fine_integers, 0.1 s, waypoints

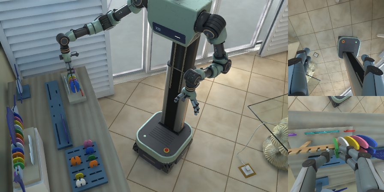R 471 -552 189, 10 17 -98, 47 86 20, 11, tips 0 -13 146, 12 15 146, -12 13 147. L 260 258 220, 0 0 -100, 0 -100 0, 126, tips 0 75 145, 12 -74 147, -12 -74 147. Base. Camera 1260 676 1375, -56 -41 -72, -62 79 3
47088,-55232,18924,7645,29715,2979,1050,0,-1316,14578,1151,1539,14632,-1152,1349,14747,26000,25843,21953,-31413,2,33,12610,0,7514,14544,1152,-7408,14653,-1151,-7409,14653,0,0,0

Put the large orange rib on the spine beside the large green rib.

47113,-55289,18958,7712,29719,3087,926,0,-1257,14568,1152,1512,14636,-1151,1424,14684,25947,25852,22033,-31423,2,16,12610,0,7515,14544,1151,-7410,14652,-1151,-7410,14652,-48,-12,-15
